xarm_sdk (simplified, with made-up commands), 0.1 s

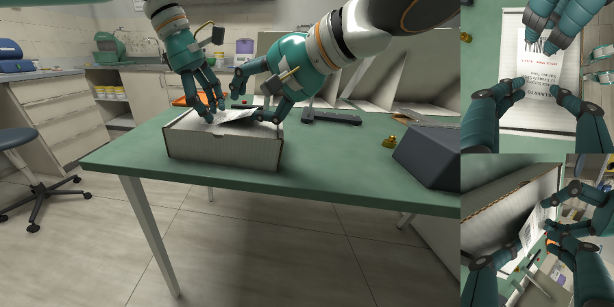R 530 -34 116, 64 52 -57, 22 59 78, 36, tips 0 -30 145, 12 23 147, -12 23 146. L 558 39 92, 0 -39 -92, -97 23 -10, 39, tips 0 29 146, 12 -28 146, -12 -27 147. Base. Head 0 32. Camera 197 0 201, 85 0 -52, 0 -100 0
right.set_servo_cartesian([530.4, -33.7, 116.3, 126.1, 15.1, 140.0])
right.set_gripper_position(241)
right.move_thumb(0.0, -29.9, 145.0)
right.move_index(11.5, 23.1, 146.6)
right.move_middle(-11.5, 22.7, 146.4)
left.set_servo_cartesian([558.1, 39.2, 91.7, -174.0, -22.1, -105.7])
left.set_gripper_position(264)
left.move_thumb(0.0, 28.8, 145.6)
left.move_index(11.5, -27.5, 146.4)
left.move_middle(-11.5, -27.3, 146.6)
base.move(0.0, 0.0, 0.0)
head.move(0.0, 31.5)

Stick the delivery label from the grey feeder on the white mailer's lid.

right.set_servo_cartesian([531.4, -35.5, 116.8, 126.3, 15.2, 140.0])
right.set_gripper_position(218)
right.move_thumb(0.0, -26.8, 145.0)
right.move_index(11.5, 23.3, 146.6)
right.move_middle(-11.5, 23.1, 146.3)
left.set_servo_cartesian([558.0, 40.3, 82.5, -174.6, -21.9, -105.5])
left.set_gripper_position(289)
left.move_thumb(0.0, 30.7, 145.5)
left.move_index(11.5, -28.1, 146.3)
left.move_middle(-11.5, -31.4, 148.4)
base.move(0.0, -0.1, 0.0)
head.move(-0.1, 31.5)
